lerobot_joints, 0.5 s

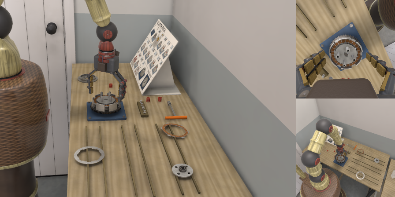R joints -8 6 44 110 2 21 121, 432 63 896, -1 1 -100, -91 42 1, 126. Torso joints 279. Base. Camera 469 -1273 1544, 10 89 -44, 100 -8 6
{"j1.pos": -8.3, "j2.pos": 5.6, "j3.pos": 43.6, "j4.pos": 110.0, "j5.pos": 1.7, "j6.pos": 20.9, "j7.pos": 121.4, "grip.pos": 96, "t1.pos": 278.9, "forward.pos": 0.0, "left.pos": 0.0, "turn_left.pos": 0.0}

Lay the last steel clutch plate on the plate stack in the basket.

{"j1.pos": 6.7, "j2.pos": 0.5, "j3.pos": 45.0, "j4.pos": 113.9, "j5.pos": 10.3, "j6.pos": 18.4, "j7.pos": 106.5, "grip.pos": 86, "t1.pos": 278.9, "forward.pos": 0.1, "left.pos": -0.1, "turn_left.pos": 0.0}
